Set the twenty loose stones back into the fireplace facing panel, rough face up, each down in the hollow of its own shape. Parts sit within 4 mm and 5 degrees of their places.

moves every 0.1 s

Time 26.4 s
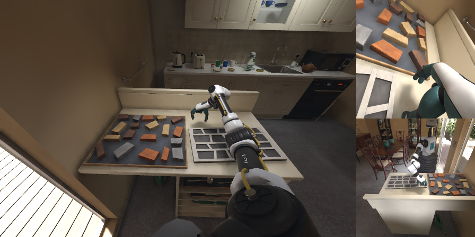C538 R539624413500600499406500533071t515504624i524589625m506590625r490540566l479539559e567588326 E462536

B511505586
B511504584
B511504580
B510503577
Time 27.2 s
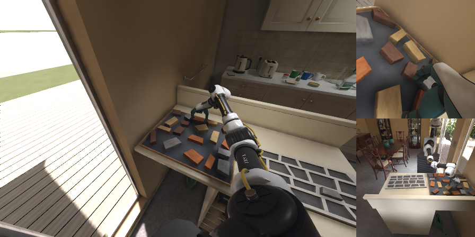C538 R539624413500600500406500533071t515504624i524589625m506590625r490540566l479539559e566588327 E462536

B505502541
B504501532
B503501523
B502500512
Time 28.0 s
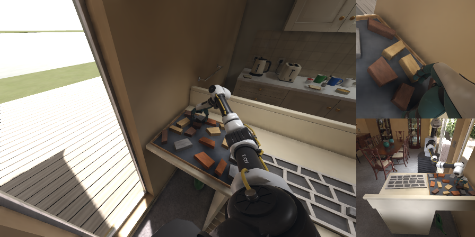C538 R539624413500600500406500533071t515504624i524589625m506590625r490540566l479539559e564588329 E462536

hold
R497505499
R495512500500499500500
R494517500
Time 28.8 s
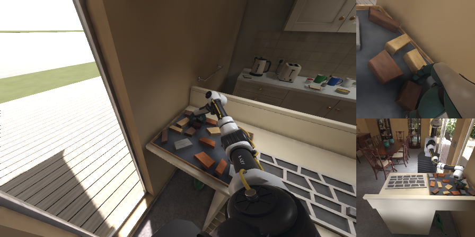C538 R538635414500600500405500532071t515504624i524589625m506590625r490540566l479539559e560591329 E462536

R499510498
R499505497
hold
hold
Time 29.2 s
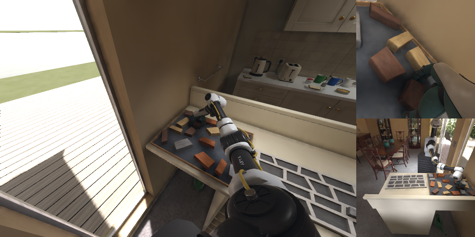C538 R537638413500600500405500532071t515504624i524589625m506590625r490540566l479539559e559592329 E462536

hold
hold
hold
R500497497
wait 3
Rt500512500i500489500m500488500
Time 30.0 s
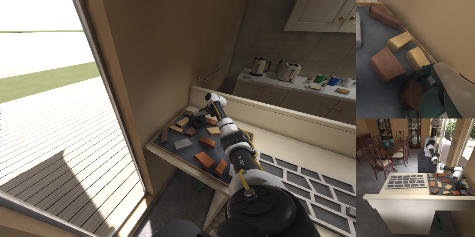C538 R537637413500600500405500532071t515504624i524589625m506590625r490540566l479539559e560592328 E462536

Ri500488500
Rt500512500i500489500m500488500
Rt500506500i500501500m500498499
Rt501524496i499493499m500491497r500500498l500500498
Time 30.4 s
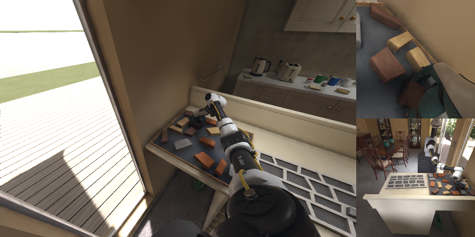C538 R537637413500600500405500532056t515510625i524580626m506582626r490540566l479539559e560592328 E462536

Rt503541490i498485498m499483495r500500497l501500497
R500495498t503543487i498481496m499479494
R499491498t504545485i498476495m499474493r500500497l501501497
R499483498m500473493r500500497
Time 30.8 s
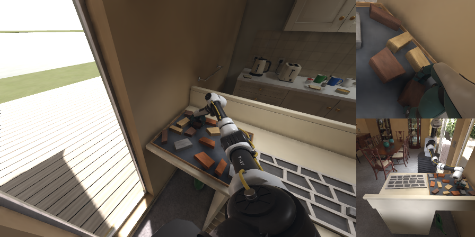C538 R537637413500600500405500532053t516514624i523581625m506583625r490540563l479539556e560591328 E462536

R500474498t503544485m500474493l500500498
R501470498500502500500t502542487i499478496m500476494r500500497l500500498
R502473498500505500500t502537489i499480496m500479494l500500498
R504480498500512500500t501533491i499483497m500481495r500501497l500501498
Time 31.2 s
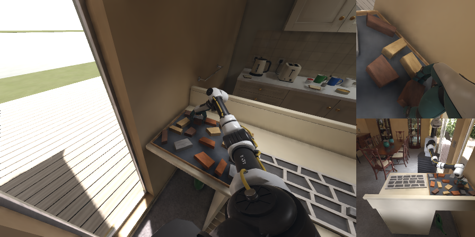C538 R538627413500600500406500535053t516514625i524580625m507583625r490540559l479540553e562589329 E462536

R508485498500520500500t501530493i499485498m499483496l500501498
R511490498500527500500t501528494i499487498r500501498
R513494498500531500500t501527495m499484497l500501499
R513497498500534500500t501526495i499488499r499501499l500501499
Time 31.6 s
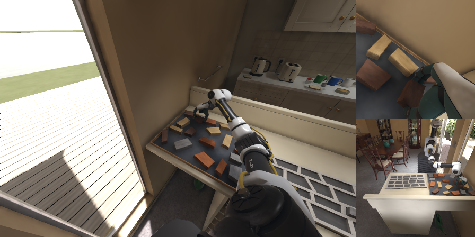C538 R542624413501600500423501564054t515513624i524580625m506583625r490541557l478541551e575590322 E462536

R513497499501536501500t501527495
R512498499501536501500t502531493i499486498m500483496r500501499
R513498499500536500500t502535491i498484497m500481495r500502499
R513498499500536500500t503537491i498483497m499480495
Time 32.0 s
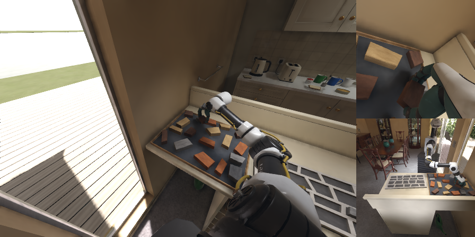C538 R547624414500600500461500592053t515513624i524580625m507582625r490542556l478542551e584588316 E462536

R513498500500537500500t503538490i498482497m499479495
R513498499500536500500
R513498499500536500500t503537490i499483497m500480495
R513497499500536500500
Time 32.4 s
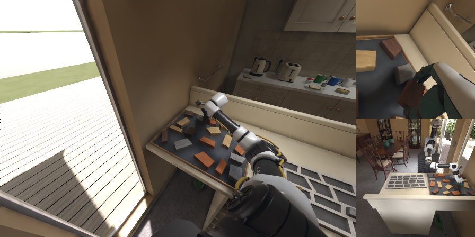C538 R552624414500600500510500600053t515513624i524579625m506582625r490543556l478542551e580594316 E462536

R513498499500536500500t502536491i499484497m499481495
R513498499500536500500t502535491
R513498499499536500500t502534492i498485498m499482496
R513498499499536500500t502533493
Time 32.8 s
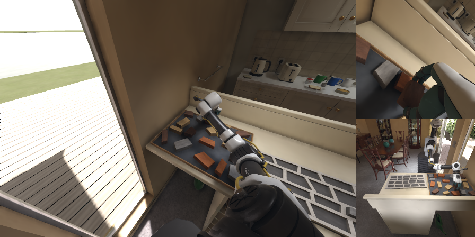C538 R558624414500600501556500583053t515513624i524579625m506582625r490543556l478542551e568601319 E462536

R513498499499536500500t502532493i499486498m500483496
R512499499500536499500
R512498499500536499500t502531493
R512498499499534500500
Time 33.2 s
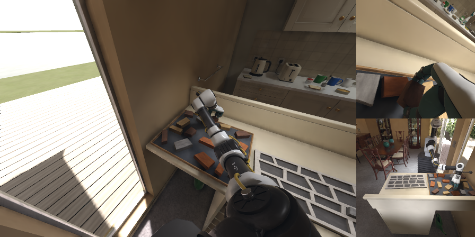C538 R564624415500600501589499546053t515513624i524580625m507582625r490543556l478542551e552600326 E462536

R511497499499530500500
R508498498500524500500
R506498498500517500500
R503498498500509500500
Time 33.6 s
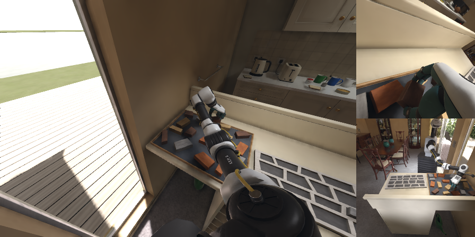C538 R567624415500600500599500513053t515513624i524580625m507582625r490543556l478542551e543593331 E462536

hold
hold
hold
B500501497
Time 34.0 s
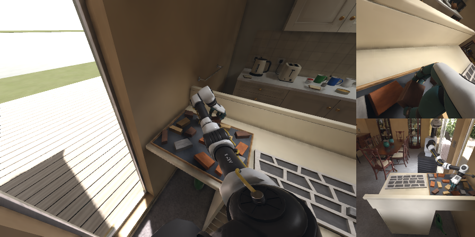C538 R568624415500600500599500510053t515513624i524580625m507582625r490543556l478542551e542592332 E462536

R500497498 B501505487
B502511472
B503518456
B503523443
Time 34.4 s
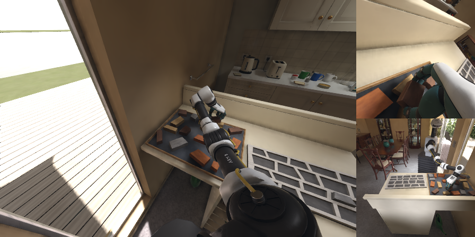C538 R567624415500600500599500510053t515513624i524580625m507582625r490543556l478542551e540592333 E462536

B504527433
B505529426
R501498498500501500500 B506530422
R500498499 B506530423
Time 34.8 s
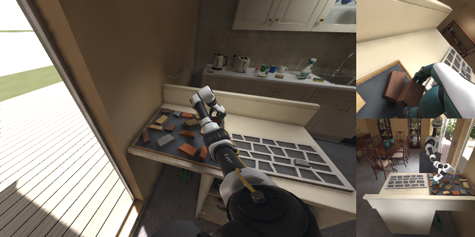C538 R567624415500600500600500510053t515513624i524580625m507582625r490543556l478542551e540592335 E462536

B505529425
B504527433
B504523441
B503518454
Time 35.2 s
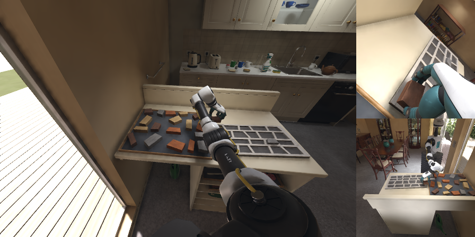C538 R568624415500600500600500510053t515513624i524580625m507582625r490543556l478542551e541592334 E462536

B502512468
B501506484
hold
hold
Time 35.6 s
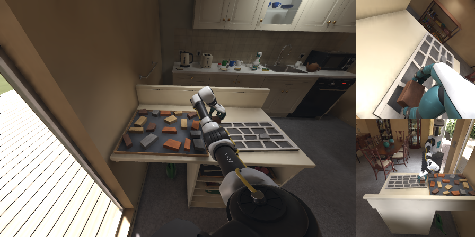C538 R568624415500600500600500510053t515513624i524580625m507582625r490543556l478542551e542591333 E462536

hold
hold
R499502499500499500500t503532493
R499508501500497500500
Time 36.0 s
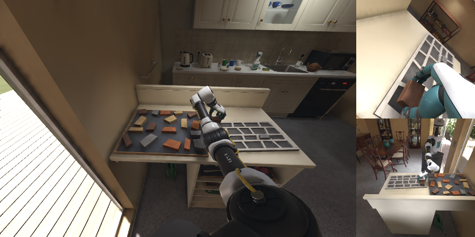C538 R568625416500600500599500510053t516513624i524580625m507582625r490543556l478542551e542592333 E462536

R499514502
R500516500
R500515499
R500512498
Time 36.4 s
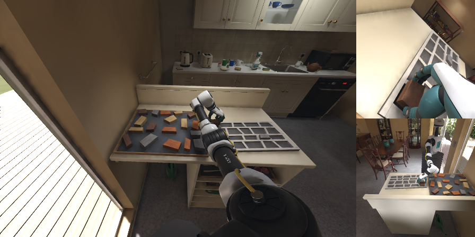C538 R568632416500600500599500512053t516513624i524580625m507582625r490543556l478542551e541593332 E462536

R499508498
R500507497
R500506497
R500505498
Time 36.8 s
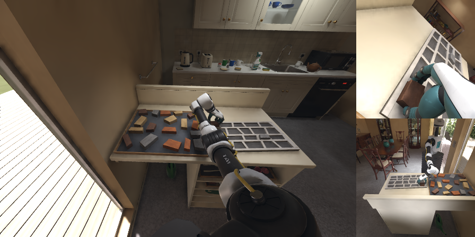C538 R568636416500600500599500512053t516513624i524580625m507582625r490543556l478542551e540594332 E462536

R499502498
hold
hold
R500498497t501524496i499489499m499487497
Rt500508499i500496499m500495499
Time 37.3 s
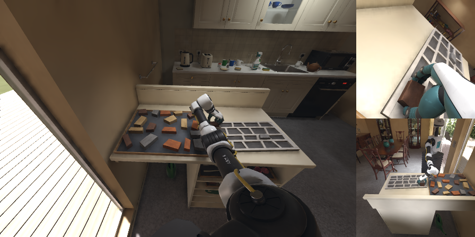C538 R568637416500600500599500512054t516513624i524580625m507582625r490543556l478542551e540594332 E462536

Rt500499500i500501500m500501500
Rt500497500i500503500m500503500
Rt500495500i500505500m500505500
Rt500493500i500508500m500507500r500498504l500499504
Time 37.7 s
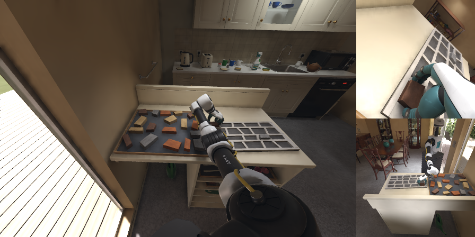C538 R568637416500600500599500512060t516509625i524583625m507585625r490543556l478542551e540594332 E462536

Rt499496500i500504500m500504500r500499503l500499503
Rt499499500m500499500r500498507l501498506
R500497498r500499504l500499503
R499494498r500500504l500500503
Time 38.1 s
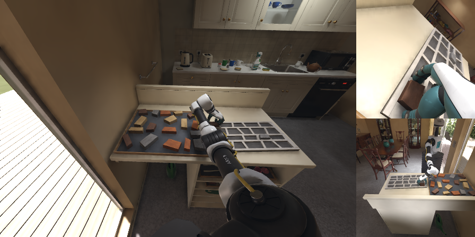C538 R568637416500600500599500512067t515506624i524587625m507588626r490541562l478540556e540594332 E462536

R499489498t500501500r500500502l500500502
R499481497r500500502
R499475497t500494500i500506500m500507500r500500502
R493474497500498500500t500491500i500509500m500509500r500500502l501500501
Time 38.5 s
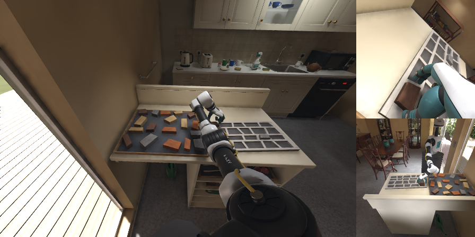C538 R567631416500600500599500512068t515505625i524588626m507588626r490541564l478540558e541593332 E462536

R485477497500495500500t500492500r500499501
R469483496500489500500r500499501
R455487494500484500500l500499501
R442492493500480500500
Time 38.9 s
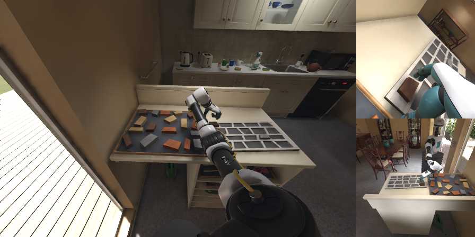C538 R557624415500600500597500525084t515497624i524596626m507596626r490540566l479539559e539596330 E462536

R434496492501478500500
R430498492500476500500
R431499492500476500500
R431498493500476501500
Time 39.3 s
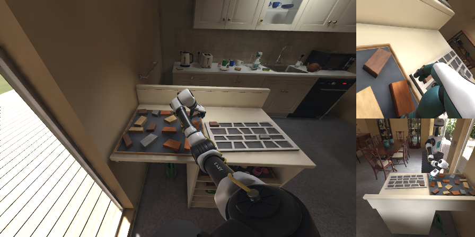C538 R530623413501600500584499554084t515497624i524596626m507596626r490540566l478539560e528604326 E462536

R431499492500476501500
R432498493500476501500
R431498493500476500500
R431498493500476500500
